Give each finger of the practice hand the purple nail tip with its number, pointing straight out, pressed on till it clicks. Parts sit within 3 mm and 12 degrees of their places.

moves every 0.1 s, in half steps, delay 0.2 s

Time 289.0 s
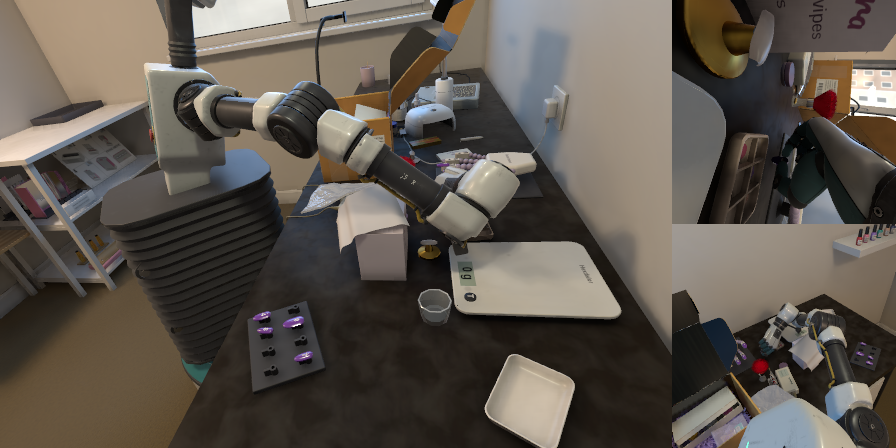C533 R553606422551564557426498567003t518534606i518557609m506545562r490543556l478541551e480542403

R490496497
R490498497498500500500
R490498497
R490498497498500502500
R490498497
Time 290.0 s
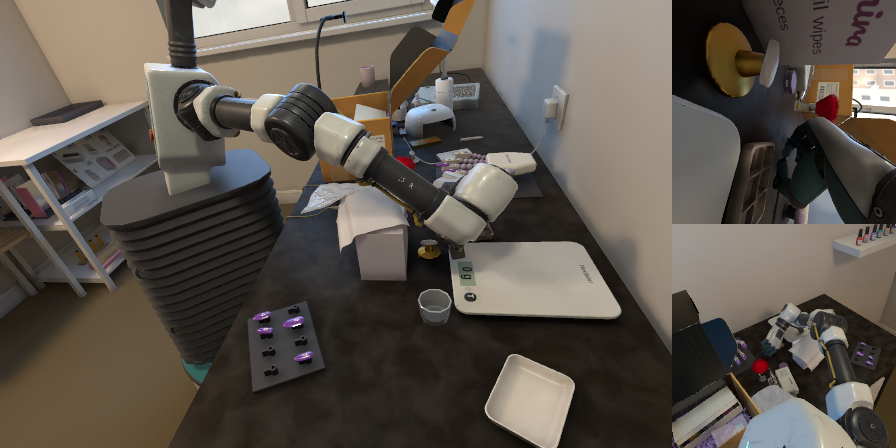C533 R551608419549567556426499567003t518534606i518557608m506545562r490543556l478541551e479542401

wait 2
R494496501498500502500
R492496501496500504500
R490498501494500505500
R492498501
R494500501496500504500
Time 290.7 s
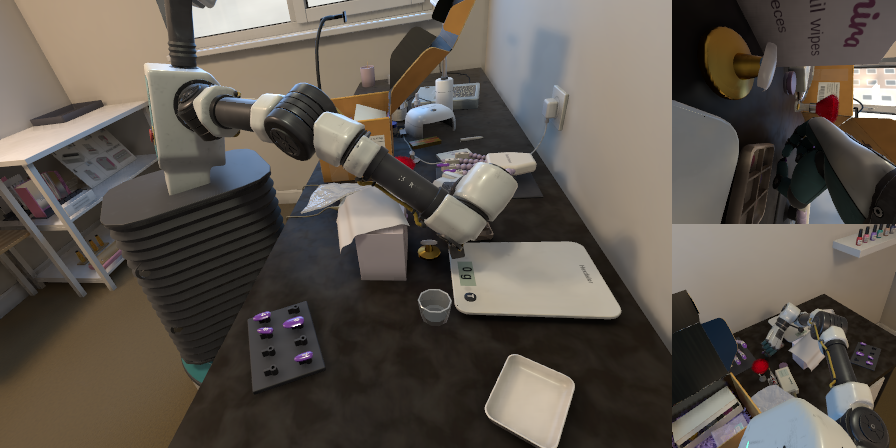C533 R551608419548568555426498567003t518534606i518557608m506545562r490543556l478541551e479542401

R494500501494500505500
R494500503494500505500
R494496503496500502500t501505498i501495498
R494496503496500502500t500503499i500497499
Ri500498500
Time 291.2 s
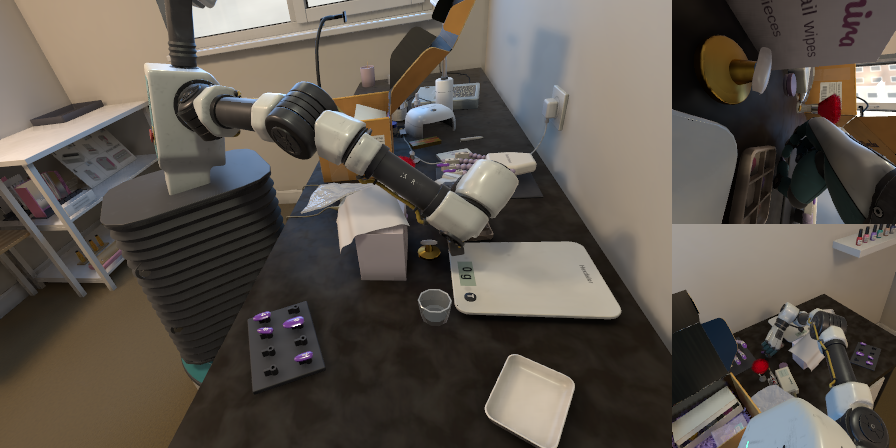C533 R550610419545572552426498567000t518537605i519553606m506545562r490543556l478541551e480542402

Rt499502502i500499502m500498512r500497510l501498509
hold
Rt500503502i500499501
Rt500502500l500500502
Rt501502498i501496498m500501500l500500499
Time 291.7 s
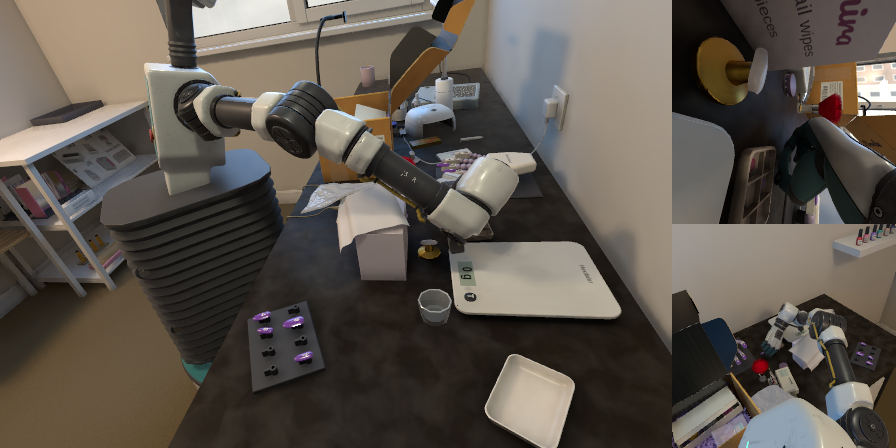C533 R550610419545574551426498567000t517539607i519552608m507543573r490540564l479539559e480542402

Rt500502498m500500497r500501498l500500497
Rr500500497
Rm500500497l501500497
Rm500500497r500501497l501501498
Rr500501498
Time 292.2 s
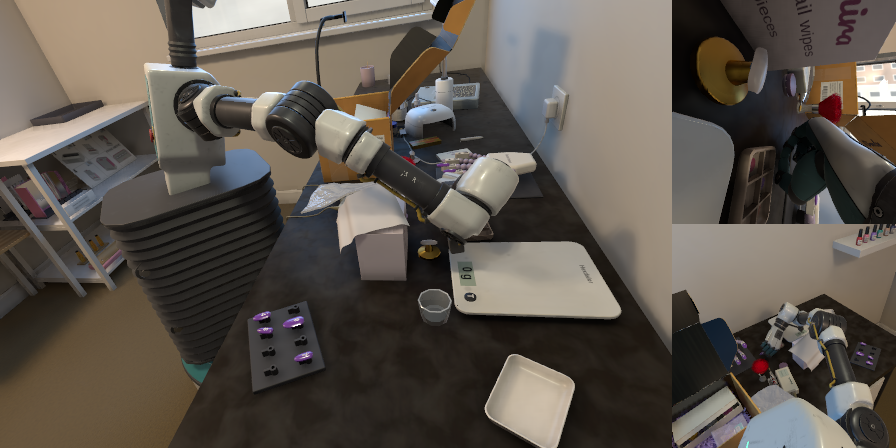C533 R550610419545574551426498567000t517540606i520551608m507543571r490540563l478539557e480542402

Rm500500498
hold
Ri500498499
hold
Rl500500499
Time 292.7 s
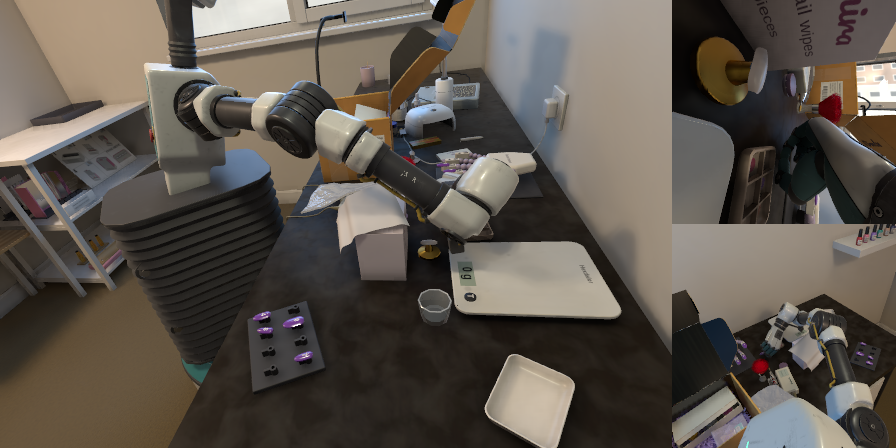C533 R550610419545574551426498567000t517540606i520551608m507544568r490541561l479540555e480542402

Rr500501499
Rt500502499
Ri500499499
hold
hold
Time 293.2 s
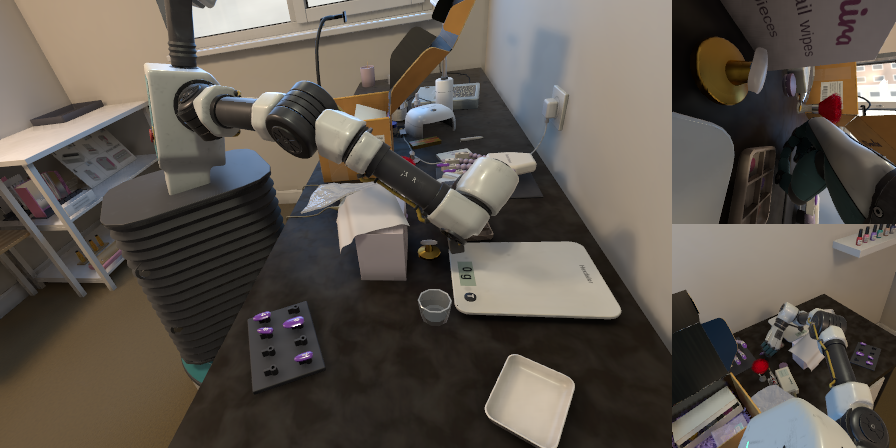C533 R550610419545574551426498567000t517540606i520551608m507544568r490541561l479540555e480542402

hold
hold
Rt500501499
R494492503498500500500
R490484505494498505500t500498499i500503499m500500502r500499502l500500502
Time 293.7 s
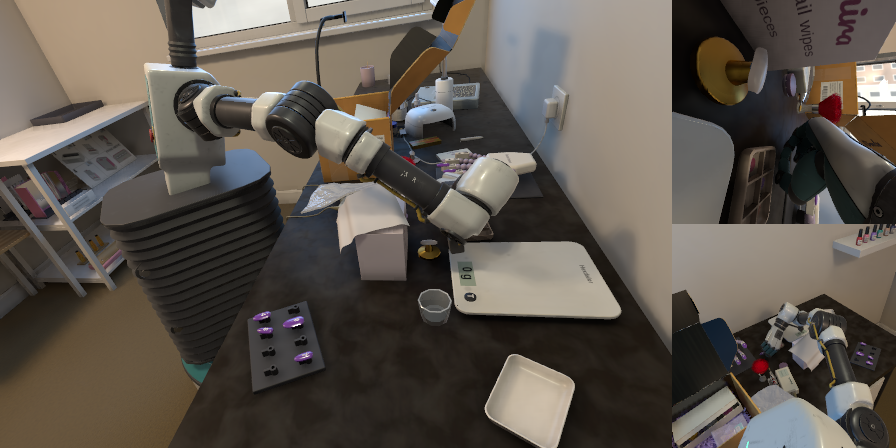C533 R550610419545574551426498567000t517540606i519551608m507544568r490542561l479540555e480542402

R487474506489494511500t500494500i499509500m500499503r500498503l500499504
R483466508483490514500t500492501i498511500m500499504r500499505
R479464510482488516500m500499503r500499503l501499503
R475464511480486516500m500500502r500500502
R473466511478482517500t500499500m500501502
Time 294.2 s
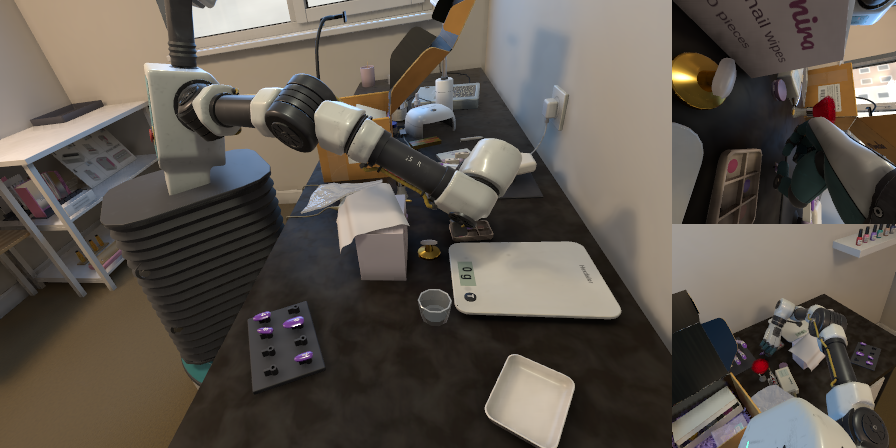C533 R548606419537581546423499564003t517533606i518560608m507543572r490540564l478539558e480539402

R471466513476478517500
R471472511476476517500
R477480509479478512500
R481484506483480510500
R483486506487482507500
